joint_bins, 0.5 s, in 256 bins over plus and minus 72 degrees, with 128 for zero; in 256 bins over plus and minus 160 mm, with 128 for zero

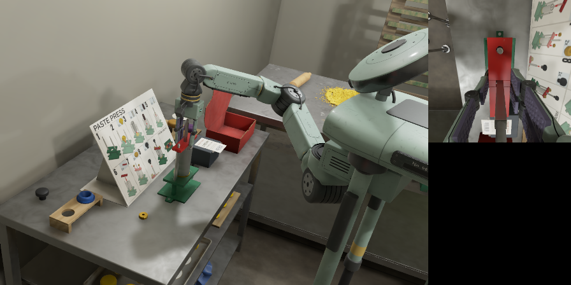R joints 40 108 -75 95 -70 102 -50, 712 95 993, 0 0 -100, 94 33 0, 34. Torso joints 608. Base. Camera -130 1034 1654, 54 -70 -46, -74 -66 13

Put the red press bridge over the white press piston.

128 127 127 129 127 127 128 93 128 128 128 128
